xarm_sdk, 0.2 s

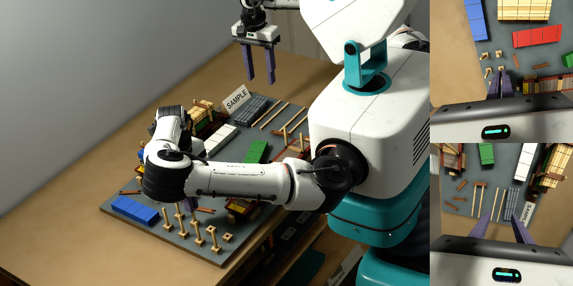R 532 -271 147, 0 0 -100, 100 3 0, 59. L 442 218 84, 0 0 -100, -6 -100 0, 5. Base. Camera -486 1152 1203, 53 -61 -58, -81 -56 -15
right.set_servo_cartesian([531.7, -270.9, 146.8, 180.0, -0.1, 91.8])
right.set_gripper_position(389)
left.set_servo_cartesian([441.8, 217.9, 84.4, 180.0, -0.3, -3.6])
left.set_gripper_position(33)
base.move(0.0, 0.0, 0.0)

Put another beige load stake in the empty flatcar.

right.set_servo_cartesian([531.5, -271.1, 146.9, 180.0, -0.1, 91.8])
left.set_servo_cartesian([440.2, 214.7, 111.4, 180.0, -0.3, -3.6])
left.set_gripper_position(0)
base.move(0.0, 0.1, 0.0)
